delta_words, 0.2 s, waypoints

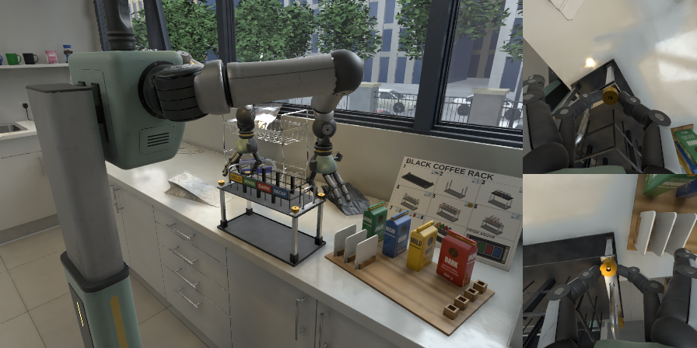R 196 456 1037, 0 100 0, 68 0 -73, 18, tips 0 -21 144, 23 93 137, 0 15 146, -23 92 137. L -65 456 1284, 0 100 0, 98 0 20, 18, tips 0 19 144, 23 -93 137, 0 -16 146, -23 -96 135. Base. Camera 661, -1 34 94, 100 2 0

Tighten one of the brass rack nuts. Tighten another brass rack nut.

R left 1 away 1 cw 18 close 15t500504499i500493504m500494498r500494504 L left 1 cw 19 close 15t500489496i500507504m500517494r500507505 B500500500
